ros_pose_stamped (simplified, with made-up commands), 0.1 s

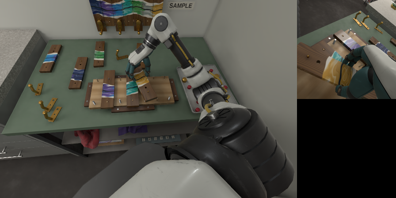R 417 -289 81, -17 7 -98, 27 96 2, 49, tips 15 14 125, 24 78 126, 6 78 125, -10 42 56, -22 41 51. Base. Head -39 54. Camera 85 -51 528, 40 -36 -84, -62 -78 5
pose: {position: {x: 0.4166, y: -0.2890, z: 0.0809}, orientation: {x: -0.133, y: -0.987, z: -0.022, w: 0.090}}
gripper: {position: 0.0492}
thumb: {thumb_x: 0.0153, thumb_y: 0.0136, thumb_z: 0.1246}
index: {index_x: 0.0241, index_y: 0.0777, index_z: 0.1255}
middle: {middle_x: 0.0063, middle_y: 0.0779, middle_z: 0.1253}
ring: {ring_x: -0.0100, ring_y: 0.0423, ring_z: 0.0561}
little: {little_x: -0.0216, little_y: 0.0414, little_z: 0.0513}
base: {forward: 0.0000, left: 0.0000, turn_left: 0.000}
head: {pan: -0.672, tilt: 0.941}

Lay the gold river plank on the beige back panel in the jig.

pose: {position: {x: 0.4164, y: -0.2892, z: 0.0812}, orientation: {x: -0.133, y: -0.987, z: -0.022, w: 0.090}}
gripper: {position: 0.0347}
thumb: {thumb_x: 0.0167, thumb_y: 0.0320, thumb_z: 0.1222}
index: {index_x: 0.0229, index_y: 0.0683, index_z: 0.1243}
middle: {middle_x: 0.0065, middle_y: 0.0698, middle_z: 0.1228}
ring: {ring_x: -0.0101, ring_y: 0.0425, ring_z: 0.0558}
little: {little_x: -0.0210, little_y: 0.0405, little_z: 0.0520}
base: {forward: 0.0041, left: 0.0071, turn_left: -0.100}
